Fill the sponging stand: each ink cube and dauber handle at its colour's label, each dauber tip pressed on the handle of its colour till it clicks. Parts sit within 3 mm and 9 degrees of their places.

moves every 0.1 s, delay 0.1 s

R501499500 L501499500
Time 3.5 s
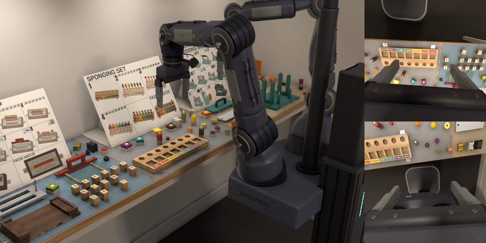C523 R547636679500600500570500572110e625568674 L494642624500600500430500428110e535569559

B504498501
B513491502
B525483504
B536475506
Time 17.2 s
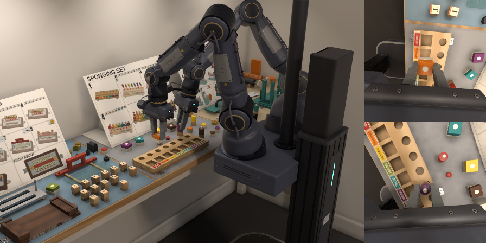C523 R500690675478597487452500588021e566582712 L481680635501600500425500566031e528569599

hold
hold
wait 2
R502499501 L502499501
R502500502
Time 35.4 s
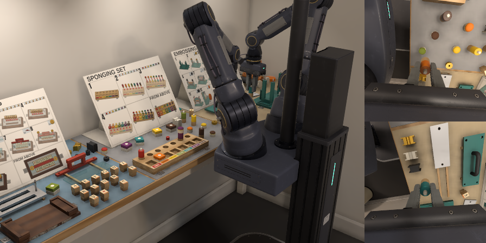C523 R577674747500600500431499573021e634569719 L546678703500600500425500566020e515576648

R460487461 L458495464
R459494460500499500500 L457498464
R459497460500498500500 L457499464
R458499460 L457499464
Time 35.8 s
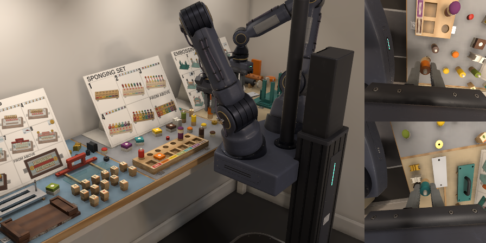C523 R561669731500600500430500571021e628569722 L528677688501600500425500566020e512572628

R458500460 L458499464
R459500460499499501500 L458500464500501501500
R460500461499498501500 L458500464
R458499460 L457499463
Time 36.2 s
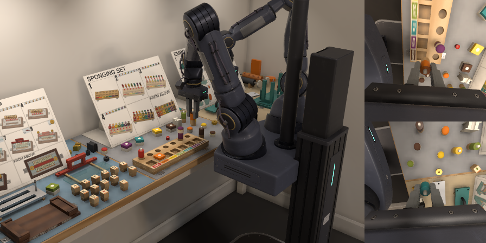C523 R543669715500600500428500570021e611570728 L509677673500600500425500566020e516571612

R459500462500499500500 L458499465
R459500461 L457499465
R459500460500498501500 L457499464
R459500461 L458499465
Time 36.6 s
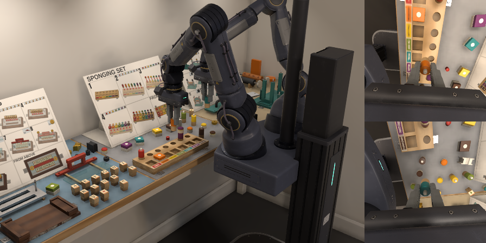C523 R525669698501600500427501569021e591573726 L491677658500600501425500566020e521570604

R460500461 L458499465
R459502461500499500500 L458500465
R460505462500498500500 L460500466
R460512463 L467499473
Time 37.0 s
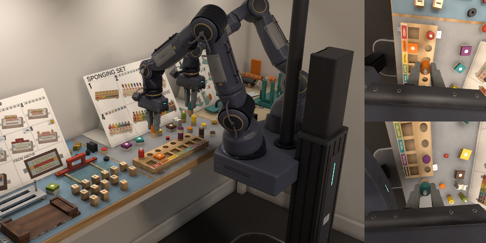C523 R508670681501600500426501567021e572579718 L473677643500600500425500566020e521571602

R464519465 L477499481
R474531474 L489499490
R484541485
R494539494
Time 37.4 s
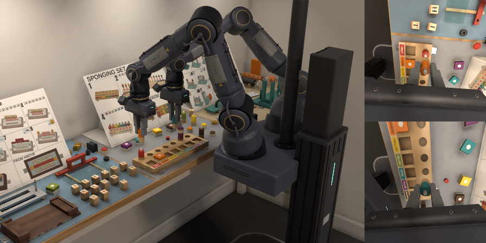C523 R494680668501600500425501566021e556589707 L465677635500600500425500566020e519572602

R499532499
R501516500
R502506501 L501499500
hold
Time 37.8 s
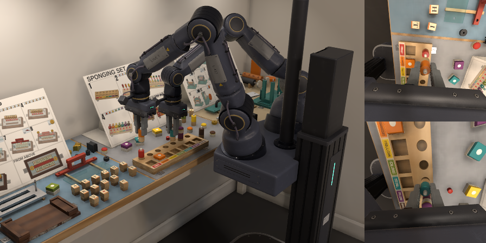C523 R493691667500600500425500566021e550595705 L465677636500600500425500566020e519571602

hold
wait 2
L502499501
R502499501 L502499502
hold
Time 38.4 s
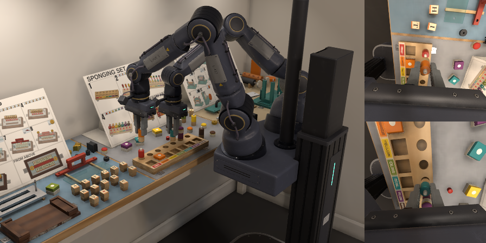C523 R493692668500600500425500566021e550595705 L465677636500600500425500566020e519571602

hold
R502499500 L502499500
hold
R502500500
R501503500499499501500
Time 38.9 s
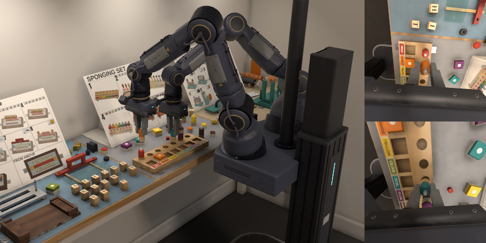C523 R493692668500600500425500566021e551595706 L465677636500600500425500566020e519571602

R501507500
R502509500
R502510500
R502510500
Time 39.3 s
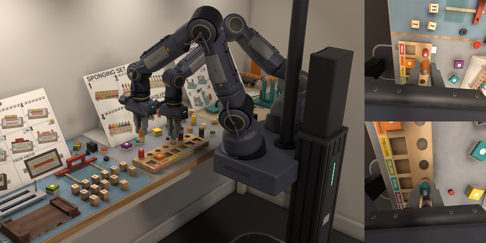C523 R493695668500600499425500566021e550596706 L465677636500600500425500566020e519571602

R501508500
R501503500
hold
hold
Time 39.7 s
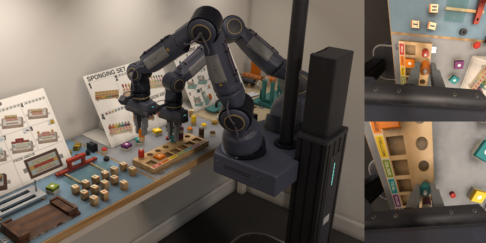C523 R493698668500600499425500566021e549597706 L465677636500600500425500566020e519571602

R501499500500500500510
R501499500500500500508
hold
hold
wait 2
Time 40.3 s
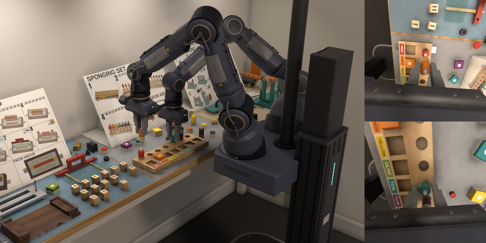C523 R493697668500600499425500566029e549597706 L465677636500600500425500566020e519571602

R502495500
R502487500
R504477502 L505499505
R507469505 L513499513
R517471514500501500500 L517508517
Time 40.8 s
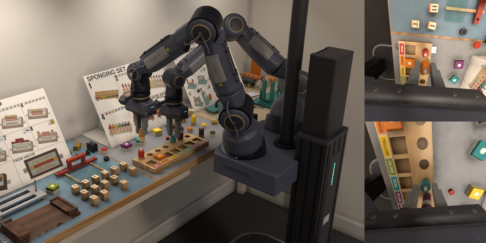C523 R494693668500600499425500566029e551595706 L466677637500600500425500566020e519571602

R529477524500502500500 L516525516
R539486531501503500500 L512535512
R543493535501504500500 L507533506
R542501534500504500500 L503520501
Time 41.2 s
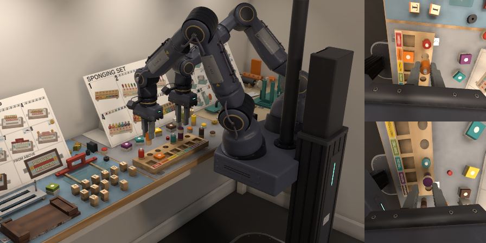C523 R504683677499600499426500568029e562585713 L471686643500600500425500566020e514573605

R540510533500504499500 L501508500
R532517525501503499500e514497516 L501501500
R520522515501502499500e501503509
R510518507
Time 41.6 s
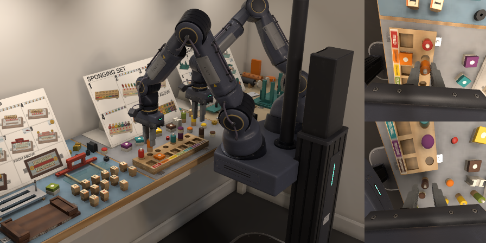C523 R520687690499600500430500572029e573580721 L472691643500600500425500566020e510575607

R504509502500501500500
hold
hold
hold
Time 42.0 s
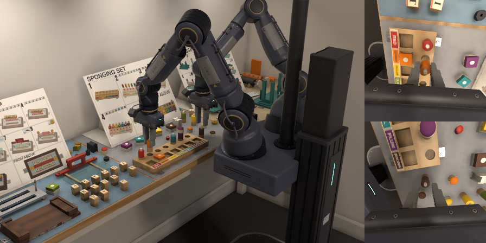C523 R522691692500600500431500573029e572581722 L472691643500600500425500566020e510575607

R501510500 L501502500
R501519500 L501505501
R501521500 L501509500
R501517500500500500471 L501510500
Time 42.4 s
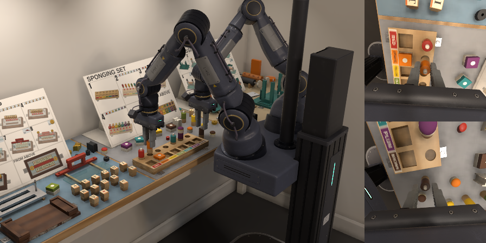C523 R522697692500600500431500573029e570582722 L472693644500600500425500566020e509575607

R501510500 L501510500
L501509500
hold
L501501500
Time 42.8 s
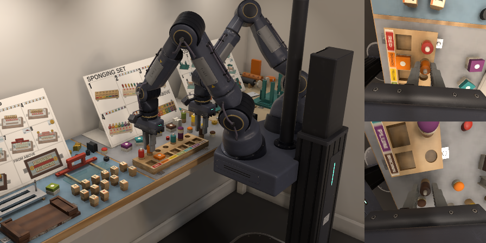C523 R522700692500600500431500573022e566584721 L472697643500600500425500566020e506577608

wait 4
L501499500500500500510
L501499500500500500508
hold
hold
hold
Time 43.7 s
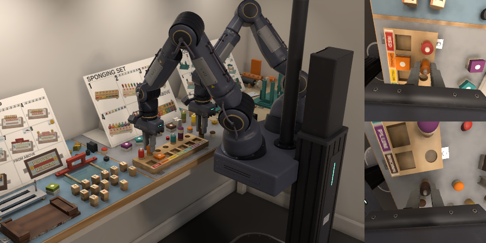C523 R522700692500600500431500573021e566584721 L471697643500600500425500566022e505577609

hold
R501495500 L502495500
R501487500 L502486500
R500477500 L501476501
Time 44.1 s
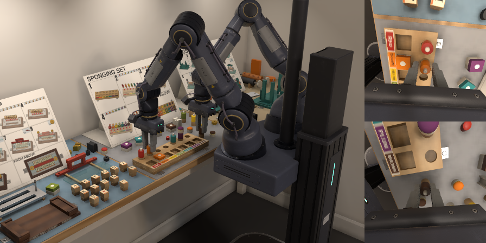C523 R522699692500600500431500573021e567584721 L472696643500600500425500566028e506577608

R498468499 L500467501500499500500
R491463495500498500500 L493468507500497500500
R481462489500496500500 L480478518500494500500
R473477485500494499500 L469489528500492499500
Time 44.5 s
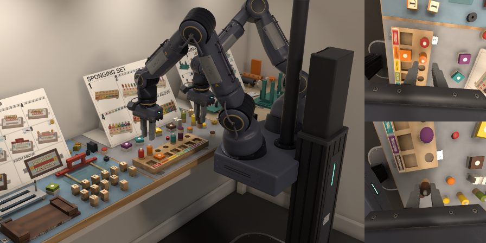C523 R519686690500600500430500571021e573580722 L469684645500600500423500564028e513573606

R470503484500494499500 L464496533500492499500e468515518
R476521486500495500500 L463503534500493500511e465519520
R487526492 L464511532
R497519497 L474517525
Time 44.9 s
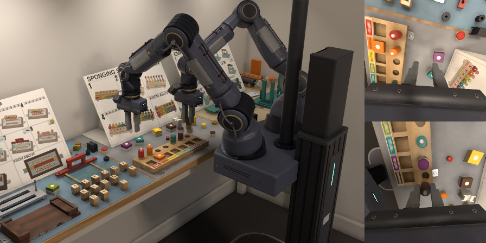C523 R508687684501600500425501566021e564585718 L454684659501600500417501555028e501579613

L486521515
L495518506
R502499500
hold
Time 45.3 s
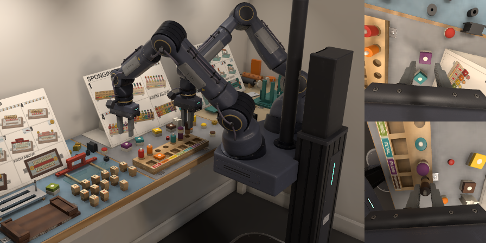C523 R507691684500600500425500566021e562587717 L448692665501600500417501555039e491586619

hold
hold
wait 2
R501503500 L501509500
R501507500 L501518500
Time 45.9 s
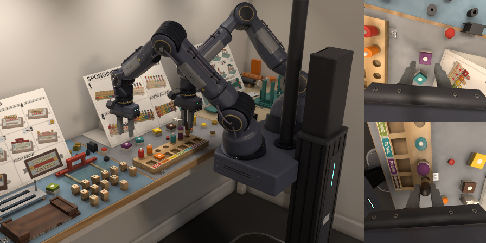C523 R507691684500600500425500566021e562587717 L448692664500600500417500555039e491586619

R501509500 L501523500
R501509500499500501500 L501520500500500501500
R502510500 L502518500
R502510500 L501514500
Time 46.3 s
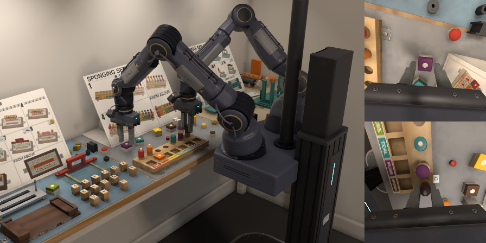C523 R507695684500600499425500566021e560588717 L447701664500600500417500555039e488590621

R501506500 L501507500
hold
hold
L501499500500500500460
hold
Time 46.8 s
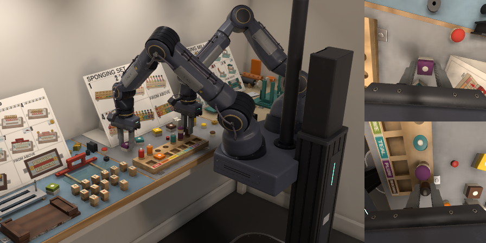C523 R507697684500600499425500566021e559589717 L448704664500600500417500556039e486591622

hold
hold
hold
hold
hold
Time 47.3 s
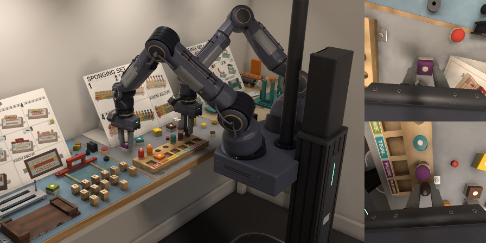C523 R507697684500600499425500566021e559589717 L447704664500600500417500556031e486591622

hold
R501500500500500500510
R501500500500500500508
hold
L501498500
L502491500
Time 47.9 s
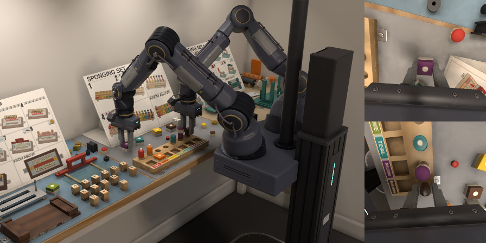C523 R507698684500600499425500566029e559589717 L447704664500600500417500556031e486591622

L502481500
L501471500
R501498500 L501463501
R501491500 L506456501
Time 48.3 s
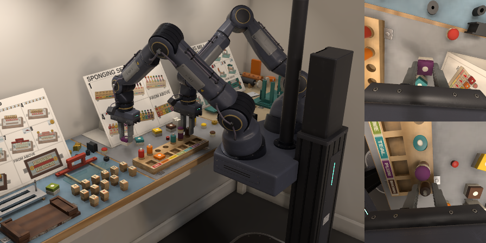C523 R507698684500600499425500566029e559589717 L448695664500600500417500555031e489588621

R501483500 L513453501
R501474501 L530466501499502500500
R501469504 L545483502499503500500
R500473519500501500500 L553494502500504500500
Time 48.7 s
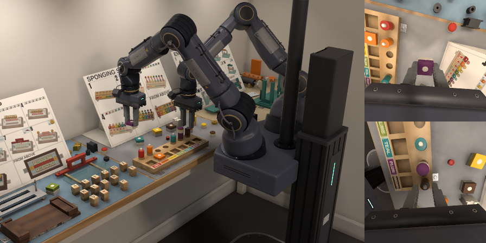C523 R507689684500600499425500566029e562587718 L456680665500600500418500557031e499580616

R499481535 L554497502500504500500
R498489547500502500500 L556499502500504499500
R498496549500503500500 L555499502500503499500
R498500550501503500500 L554500502500503499500
